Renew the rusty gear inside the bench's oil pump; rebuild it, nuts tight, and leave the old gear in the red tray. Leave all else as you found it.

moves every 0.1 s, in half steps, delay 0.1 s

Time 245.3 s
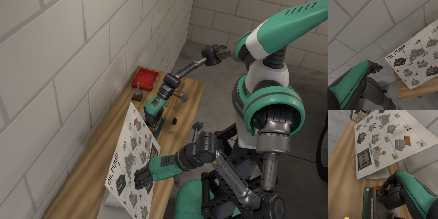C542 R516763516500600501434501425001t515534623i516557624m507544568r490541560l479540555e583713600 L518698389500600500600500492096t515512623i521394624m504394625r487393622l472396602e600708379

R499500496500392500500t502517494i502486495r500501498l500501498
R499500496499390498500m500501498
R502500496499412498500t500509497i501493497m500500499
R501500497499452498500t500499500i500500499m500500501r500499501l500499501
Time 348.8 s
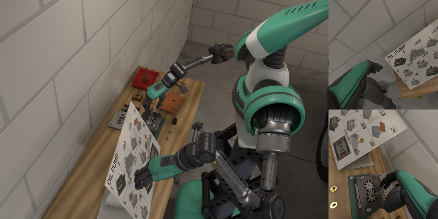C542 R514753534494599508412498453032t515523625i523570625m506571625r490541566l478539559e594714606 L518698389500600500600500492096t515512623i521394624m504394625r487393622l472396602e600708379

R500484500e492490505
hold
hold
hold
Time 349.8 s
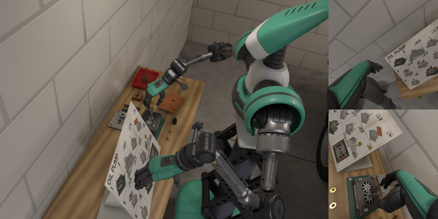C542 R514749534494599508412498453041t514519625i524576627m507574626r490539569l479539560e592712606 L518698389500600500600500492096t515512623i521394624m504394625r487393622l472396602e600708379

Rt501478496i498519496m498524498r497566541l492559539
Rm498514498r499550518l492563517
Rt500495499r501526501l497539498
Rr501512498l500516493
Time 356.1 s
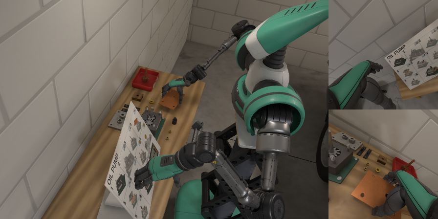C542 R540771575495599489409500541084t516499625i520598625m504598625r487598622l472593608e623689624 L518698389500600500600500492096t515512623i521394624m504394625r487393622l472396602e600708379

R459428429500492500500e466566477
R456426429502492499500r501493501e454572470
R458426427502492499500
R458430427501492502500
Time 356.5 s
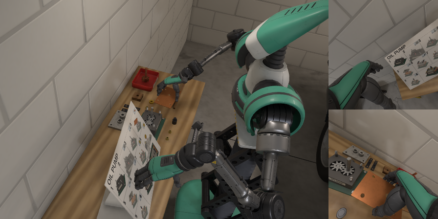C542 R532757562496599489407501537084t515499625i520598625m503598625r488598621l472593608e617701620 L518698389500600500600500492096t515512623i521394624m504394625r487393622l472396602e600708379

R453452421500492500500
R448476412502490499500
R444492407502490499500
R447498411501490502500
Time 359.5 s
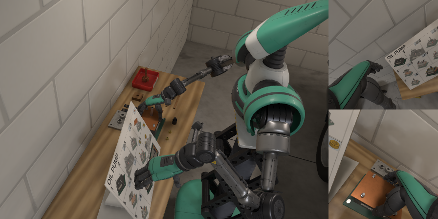C542 R513766529498599489403501526084t515499625i521597626m503598625r487598622l472593608e593726593 L518698389500600500600500492096t515512623i521394624m504394625r487393622l472396602e600708379

hold
R501504502t501528499i500484501m501491500r500496501l500501500
Rt500510501i500495501m500497500r500499500
Rt500499500i500501500m500501500r500501500
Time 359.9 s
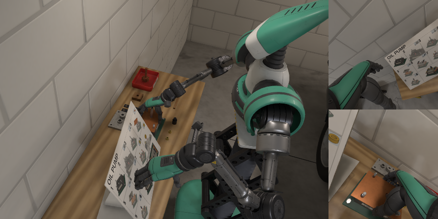C542 R512769529498599489403501526084t515499625i521597626m504598625r487598622l473593608e593726593 L518698389500600500600500492096t515512623i521394624m504394625r487393622l472396602e600708379

Rt500499500i500502500m500502500r500502500l500501500
Rt500499500i500502500m500502500r500502500l500502499
Rt500499500i500502500m500502500r500503500l500502499
R502500499t500495499i500504499m500505500r500505500l500504498
Rt500492499i500504499m500506500r500506500l499511495
Ri500504499l499511494
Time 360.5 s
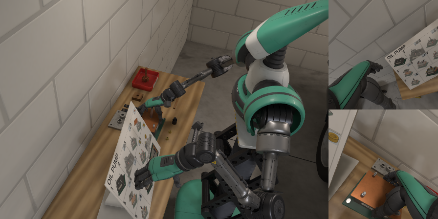C542 R512769529498599489403501526092t515495624i521602625m504602625r487602622l474594607e593726593 L518698389500600500600500492096t515512623i521394624m504394625r487393622l472396602e600708379

hold
Rl499504498
hold
hold
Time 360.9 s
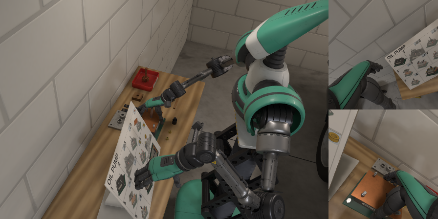C542 R513769529498599489403501526096t515488623i521606624m504606625r487607622l473602603e594727593 L518698389500600500600500492096t515512623i521394624m504394625r487393622l472396602e600708379

hold
hold
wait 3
R500480500
R496462501
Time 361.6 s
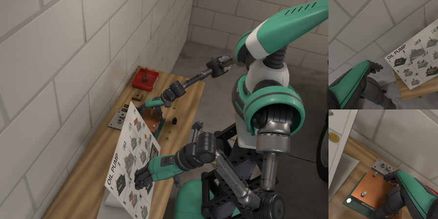C542 R513769529498599489403501526096t515488623i521606624m504606625r487607622l472605602e594727593 L518698389500600500600500492096t515512623i521394624m504394625r487393622l472396602e600708379

R470452505503500501500
R443456511506500498500e452482486
R414460515508502497500e435476473
R397464517511502498500
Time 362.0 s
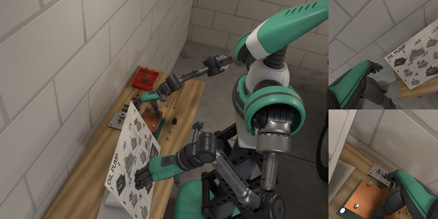C542 R505760531498600492403501526096t515488623i521606624m504606625r487607622l472605602e588724592 L518698389500600500600500492096t515512623i521394624m504394625r487393622l472396602e600708379

R389470517511502498500
R394484517509502499500
R417530516507502500500
R447576513506500501500
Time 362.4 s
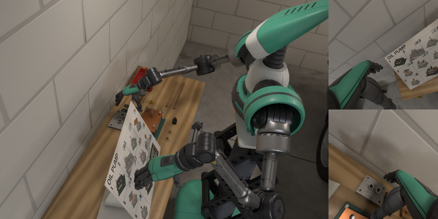C542 R483756534501600498404501528096t515488623i521606624m504606625r487607622l472605602e574719583 L518698389500600500600500492096t515512623i521394624m504394625r487393622l472396602e600708379

R469592508
R481580503503500501500
R490554499
R497532499e499502496
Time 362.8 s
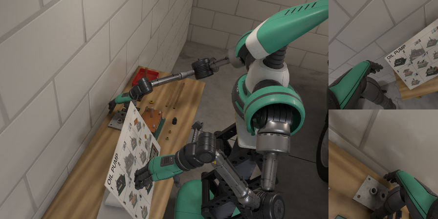C542 R477772536501600501404501527096t515488623i521606624m504606625r487607622l472605602e572720576 L518698389500600500600500492096t515512623i521394624m504394625r487393622l472396602e600708379

R499512498
hold
hold
R501500502
R501502502
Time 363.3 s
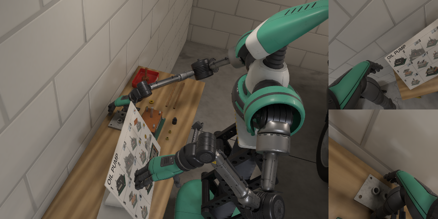C542 R476775536501600501404501527096t515488623i521606624m504606625r487607622l472605602e571720575 L518698389500600500600500492096t515512623i521394624m504394625r487393622l472396602e600708379

R500510500
R502520499
R502524499
R501520502
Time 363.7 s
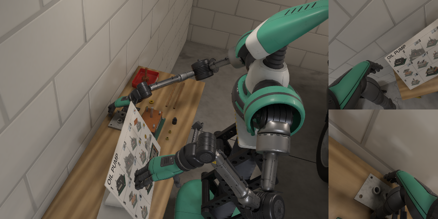C542 R477777536501600501404501527096t515488623i521606624m504606625r487607622l472605602e571721575 L518698389500600500600500492096t515512623i521394624m504394625r487393622l472396602e600708379

R500514500
R500510500
R500506500
hold
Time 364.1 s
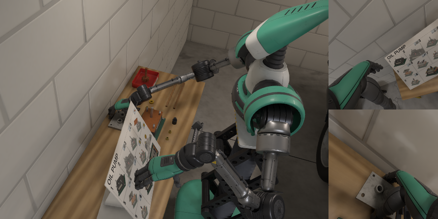C542 R477780536501600501404501527096t515488623i521606624m504606625r487607622l472605602e572722574 L518698389500600500600500492096t515512623i521394624m504394625r487393622l472396602e600708379

hold
Rt500508501i500497501m500497500r500497500l500498501
Rt500510501i500492501m500491500r500492500l500494503
Rt500509501i500489501m500487500r500489500l500492504
Rt500506500i500494500m500494500r500491500
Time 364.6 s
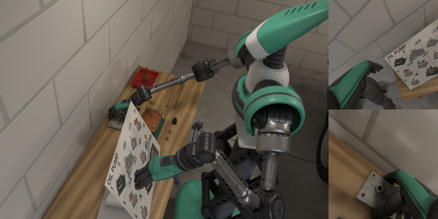C542 R477781536501600501404500527090t515496624i521600625m504601625r487601622l472601604e572722574 L518698389500600500600500492096t515512623i521394624m504394625r487393622l472396602e600708379

Rt500503500i500499500m500499500r500496500l500495502
Rt500518502i500495502m500498501r501500500
Rt500532500i499486502m500493501r500498500
Rt501542497i499480502m501489500r500496500
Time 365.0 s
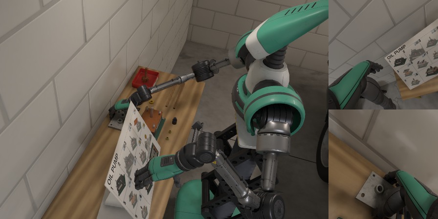C542 R477781536501600501404500527086t516498624i521598626m504599625r488598622l472595607e572722574 L518698389500600500600500492096t515512623i521394624m504394625r487393622l472396602e600708379

Ri499479502r500494501
R500494500t501539497m501488500l500500501
R500488500
R500480500i500478501
R500474500499498503500
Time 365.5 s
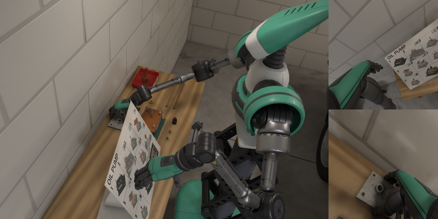C542 R477780536501600501404501527084t516500625i521598626m504599625r487599622l472595607e572722574 L518698389500600500600500492096t515512623i521394624m504394625r487393622l472396602e600708379

R500476500
R500480500
hold
hold
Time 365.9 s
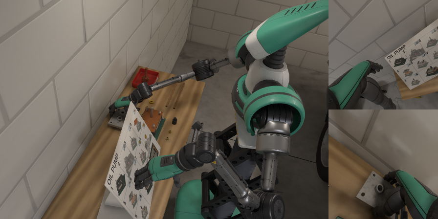C542 R477776536500600501404500527084t516499625i521598625m504599625r487599622l473594607e572721576 L518698389500600500600500492096t515512623i521394624m504394625r487393622l472396602e600708379

hold
R500496500
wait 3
R502494499
Rt499538496m500488500
hold
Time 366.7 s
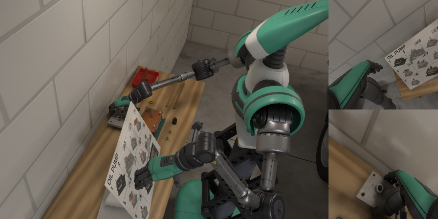C542 R477776536500600501404500527084t516499625i521598625m504599625r487599622l473594607e572721576 L518698389500600500600500492096t515512623i521394624m504394625r487393622l472396602e600708379

hold
R504476502
R509452503
R517420504500500500500
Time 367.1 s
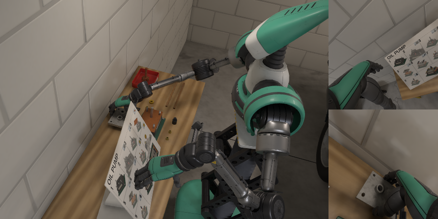C542 R477774536500600501404500527084t515499624i521598625m504599625r487599622l473594607e572721576 L518698389500600500600500492096t515512623i521394624m504394625r487393622l472396602e600708379

R526406500e498480530
R538402492
R554414484501500497500
R575432482
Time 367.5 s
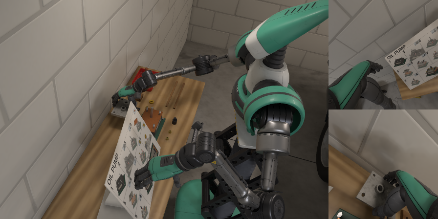C542 R482757536500600501404500527084t515499624i521598625m504599625r487599622l473594607e572718582 L518698389500600500600500492096t515512623i521394624m504394625r487393622l472396602e600708379

R591448482
R603468483501498497500
R603482483e533510529
R587500486499500496500
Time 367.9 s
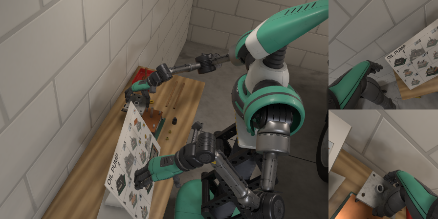C542 R498746532500600501404500527084t515499624i521598625m504599625r487599622l473594607e577719587 L518698389500600500600500492096t515512623i521394624m504394625r487393622l472396602e600708379

R563510490499500496500
R534516494t501538497
R514514496
R503508498
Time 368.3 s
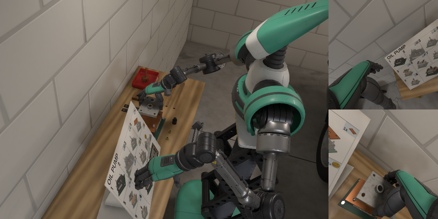C542 R512747530502600500404501526084t515499624i521598625m504599625r487599622l473594607e583721590 L518698389500600500600500492096t515512623i521394624m504394625r487393622l472396602e600708379

hold
hold
R500502500
R500508500500502500500
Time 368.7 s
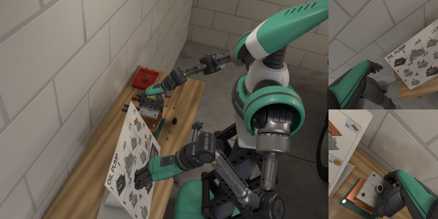C542 R512749529502600500404502526084t515499624i521598625m504598625r487599622l473594607e583722590 L518698389500600500600500492096t515512623i521394624m504394625r487393622l472396602e600708379

R500510500
R500510500
R500518500
R503530501
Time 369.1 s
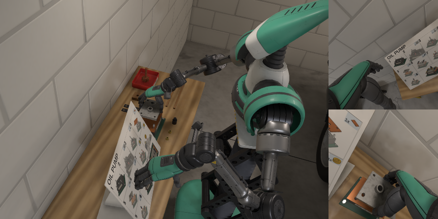C542 R512752529502600500404502527084t515499624i521598625m504598625r487599622l473594607e584722590 L518698389500600500600500492096t515512623i521394624m504394625r487393622l472396602e600708379

R503536501
R500536500
R500528500
R502518499
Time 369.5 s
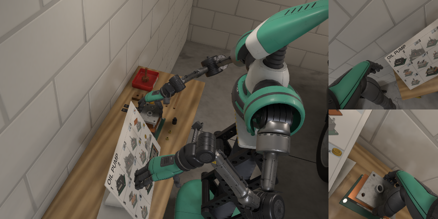C542 R512759530502600501404502527084t515499624i521598625m504598625r487599622l473594607e586724590 L518698389500600500600500492096t515512623i521394624m504394625r487393622l472396602e600708379

R500518500
R500522500
R500522500
R503518501t502538497i499479502
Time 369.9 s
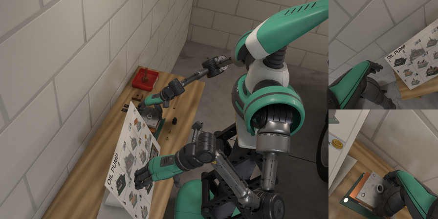C542 R512764529502600501404502527084t515499624i521598625m504598625r487599622l473594607e587725590 L518698389500600500600500492096t515512623i521394624m504394625r487393622l472396602e600708379

R502510499
R500506500t501529499i500484502m500491500r500495501
R500502500t500510501i500495501m500497500r500499500
Rt499500500i501500500m500501500r500501500
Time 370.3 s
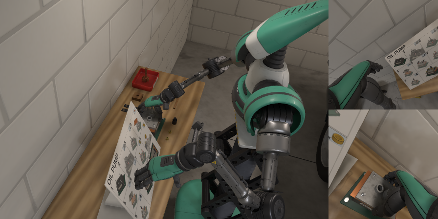C542 R512766529502600501404502527084t516499624i521598625m504598625r487599622l473594607e588726590 L518698389500600500600500492096t515512623i521394624m504394625r487393622l472396602e600708379

Rt499499500i500501500m500501500r500502500l500501499
Rt499499500i500502500m500502500r500502500l500502499
Rt500499500i500502500m500503500r500503500l500503499
Rt500494499i500505499m500506500r500506500l500506497
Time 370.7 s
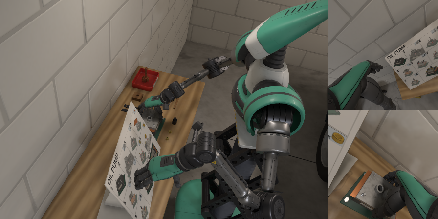C542 R513766529502600501404502527090t515496624i521601625m504601625r487601622l473596606e588726590 L518698389500600500600500492096t515512623i521394624m504394625r487393622l472396602e600708379

Rt500491498i500505499l500509495
Rt500492499
Rt500496500l499506497
hold
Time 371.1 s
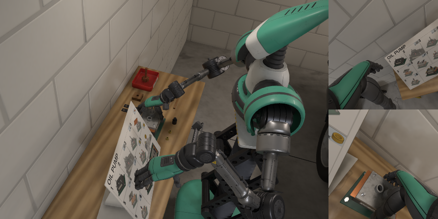C542 R513766529502600501404502527096t515487623i521606624m503606625r487606622l473602604e588726590 L518698389500600500600500492096t515512623i521394624m504394625r487393622l472396602e600708379

hold
hold
hold
R500484500e494492506
R500468500e490488507
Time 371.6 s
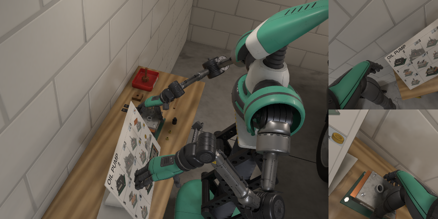C542 R513766529502600500404502527096t515487623i521606624m503606625r487606622l472605602e588726590 L518698389500600500600500492096t515512623i521394624m504394625r487393622l472396602e600708379

R500446500e484486505
R501434502
R500436500
R500448500
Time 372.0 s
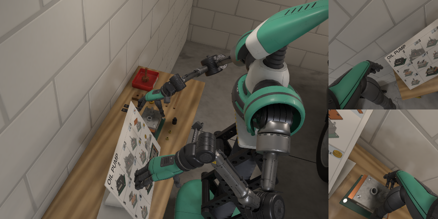C542 R513755530502600500404502527096t515488623i521606624m503606625r487606622l472605602e585723591 L518698389500600500600500492096t515512623i521394624m504394625r487393622l472396602e600708379

R500466500
R500480500
R500492500
hold
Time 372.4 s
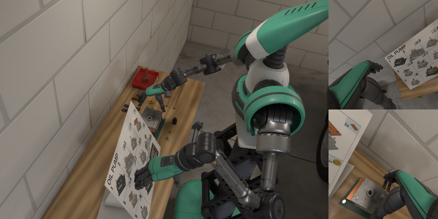C542 R512749529502600500404502527096t515488623i521606624m503606625r487606622l472605602e583722590 L518698389500600500600500492096t515512623i521394624m504394625r487393622l472396602e600708379

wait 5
R500500500
hold
hold
R500500500m501499500
Ri498500500m500485500r500492501l500498501
Ri496500500m501453485r501462496l501480507
Ri495500500m501445465r502437470l505448499
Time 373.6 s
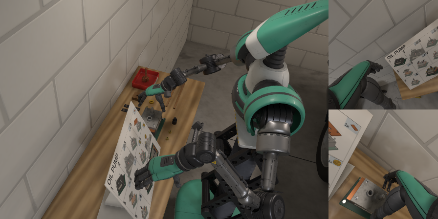C542 R512749529502600500404502527096t515488623i521606624m504602625r487605622l472604602e583722590 L518698389500600500600500492096t515512623i521394624m504394625r487393622l472396602e600708379

Ri496500500m502458453r502446450l507437472
Rm501482464r502473454l505458454
Rr501495475l502485461
Rl500500481
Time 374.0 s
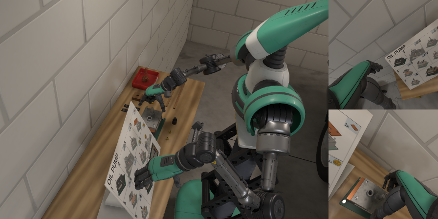C542 R512749529502600500404502527073t515488623i516605624m506545580r489540577l479538580e583722590 L518698389500600500600500492096t515512623i521394624m504394625r487393622l472396602e600708379

Rr500500498
Rr500500498l500501497
R496498505t500509502i500490502r500500496
R488492518t500515502i500485502
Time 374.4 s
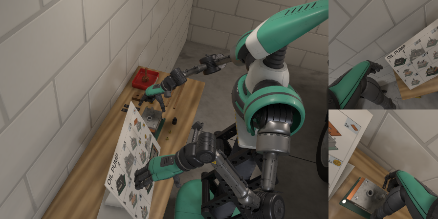C542 R512749529502600500404502527072t515488623i515606624m506544575r490540569l478539561e583722590 L518698389500600500600500492096t515512623i521394624m504394625r487393622l472396602e600708379

R475490535t500516501i500484501
R459496558t500511500i500488500
R447512573501502502500t500509500i500489500
R445530577t500511500i500488500
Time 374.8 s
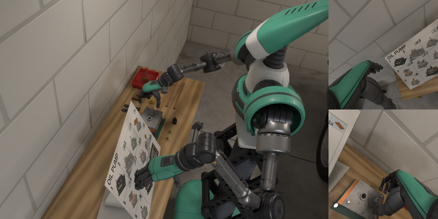C542 R508748536502600501404502527046t515504625i516588625m506544575r490540566l478539560e583720593 L518698389500600500600500492096t515512623i521394624m504394625r487393622l472396602e600708379

R448544574t500512500i500488500
R450552570499500503500t500510500i500488500e513492520
R453560567t500509500i500495500e510494515
R457568562499502503500t500504500
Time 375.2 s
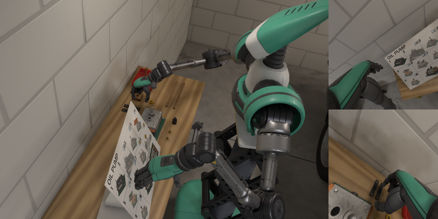C542 R497756551502600501404502528027t515517625i516574626m506544575r490540566l478539560e586718597 L518698389500600500600500492096t515512623i521394624m504394625r487393622l472396602e600708379

R463568553t500505498i500491498m500500499r500501499l501500499
R474558536t500500499i499498500r500501500l501500500
R484544523t500503499i500497499
R494528509t501516497i502487497m500500498r500500498l500500499
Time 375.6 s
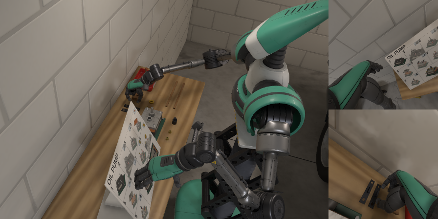C542 R489769562501600501404501529017t515523624i516567625m506543574r490540566l479539559e586718597 L518698389500600500600500492096t515512623i521394624m504394625r487393622l472396602e600708379

R498516501t500501501i500501500m500500501r500499500l500499500
Rt500506499i500494499m501500500r500500499l500500499
R500502500t499493502i498508502m500500501r500500501l500500501
Ri499505501
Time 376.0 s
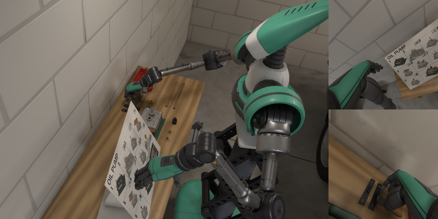C542 R488773563501600501404501528010t515528623i516564624m506543574r490540565l479539559e586719596 L518698389500600500600500492096t515512623i521394624m504394625r487393622l472396602e600708379

hold
hold
hold
R500512500500498500500
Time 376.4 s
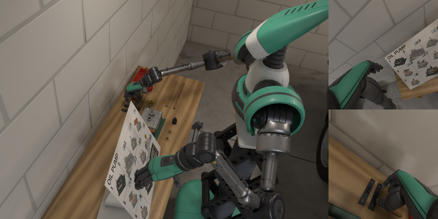C542 R488773563501600501404501528016t515525625i515569625m506543574r490540566l479539560e587719596 L518698389500600500600500492096t515512623i521394624m504394625r487393622l472396602e600708379

R501526502
R501530502500498500500
R500522500
hold
